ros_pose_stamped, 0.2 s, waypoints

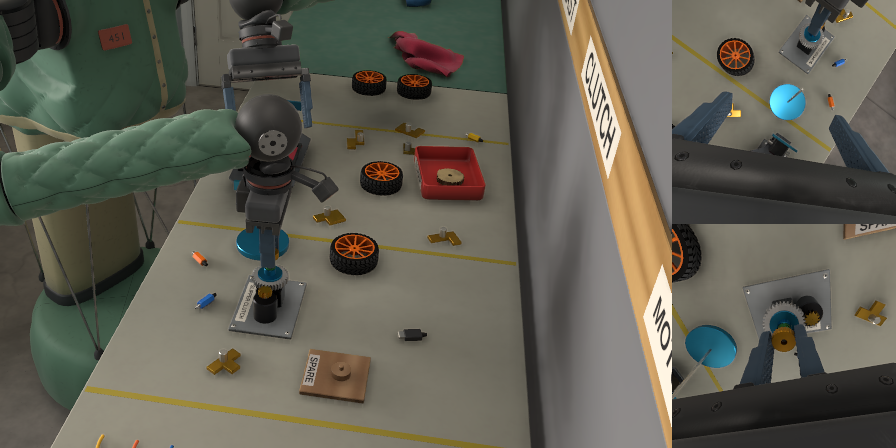R 797 -283 940, 0 0 -100, 54 -84 0, 24. L 660 -131 1044, 45 -32 -83, -58 -81 0, 110. Camera 1422 -959 1646, -49 65 -58, 78 62 4
right_pose: {position: {x: 0.7966, y: -0.2826, z: 0.9395}, orientation: {x: -0.960, y: -0.279, z: -0.001, w: 0.002}}
right_gripper: {position: 0.0244}
left_pose: {position: {x: 0.6604, y: -0.1310, z: 1.0445}, orientation: {x: 0.912, y: -0.294, z: 0.274, w: 0.087}}
left_gripper: {position: 0.1095}

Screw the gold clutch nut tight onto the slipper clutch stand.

right_pose: {position: {x: 0.7970, y: -0.2826, z: 0.9387}, orientation: {x: -0.969, y: -0.245, z: -0.002, w: -0.002}}
right_gripper: {position: 0.0195}
left_pose: {position: {x: 0.6606, y: -0.1309, z: 1.0443}, orientation: {x: 0.912, y: -0.294, z: 0.274, w: 0.088}}
